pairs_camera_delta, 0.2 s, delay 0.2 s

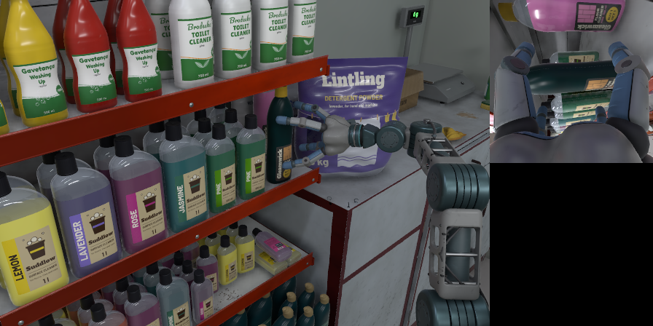R 134 -78 1206, -88 -5 47, -20 93 -30, 160, tips 0 -91 158, 92 0 157, 0 91 157, -92 0 158. Camera 628, -1 -89 -45

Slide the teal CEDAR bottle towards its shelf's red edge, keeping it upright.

position x=+57 y=+18 z=-19 rotation rx=-6.6 ry=+10.2 rz=-8.6 thumb thumb_x=+0 thumb_y=+0 thumb_z=+0 index index_x=+0 index_y=+0 index_z=+0 middle middle_x=+0 middle_y=+0 middle_z=+0 ring ring_x=+0 ring_y=+0 ring_z=+0
